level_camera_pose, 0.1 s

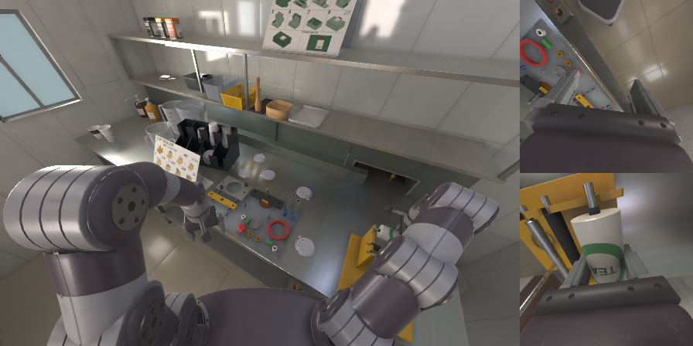R 572 700 328, 4 100 -3, 53 0 85, 57. L -187 586 298, 0 100 1, -96 0 -27, 94. Base. Camera 882, 0 69 72, 100 0 0
R643675332504600497553500585057 L453646325500600501404500473094 B500500500

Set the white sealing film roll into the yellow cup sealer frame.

R643678332504600497553500585052 L453646324
